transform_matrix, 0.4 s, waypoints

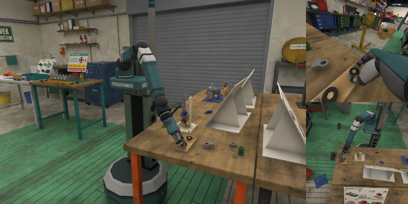R 372 650 26, -24 47 -85, 90 44 -1, 14, tips 15 26 124, 15 66 125, 6 44 69. Base. Camera 1169 1055 471, -78 -57 -26, -58 81 -2
matrix: -0.374 0.896 -0.239 0.372 0.762 0.443 0.472 0.650 0.529 -0.005 -0.849 0.026; gripper: 0.014; thumb: 0.015 0.026 0.124; index: 0.015 0.066 0.125; middle: 0.006 0.044 0.069
base: 0.000 0.000 0.000

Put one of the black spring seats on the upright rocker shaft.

matrix: -0.373 0.897 -0.236 0.372 0.763 0.442 0.472 0.650 0.528 -0.004 -0.849 0.033; gripper: 0.000; thumb: 0.016 0.042 0.119; index: 0.017 0.049 0.120; middle: 0.006 0.044 0.065
